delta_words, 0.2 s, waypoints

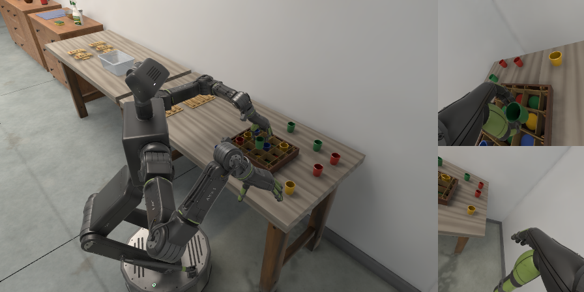R 122 721 664, 0 100 0, 98 0 22, 96, tips 15 -12 123, 21 106 124, 4 106 125, -13 107 122, -28 104 102. L 194 874 1173, 0 100 0, -100 0 8, 37, tips 15 -21 124, 24 -73 125, 6 -72 125, -10 -42 57, -22 -41 52. Base. Camera 1012, 0 62 79, 100 0 0

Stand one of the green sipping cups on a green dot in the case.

R right 0 L right 30 down 8 near 31 ccw 2 close 15t500493499i499503500m500504499r500500500l501500500 B500500500
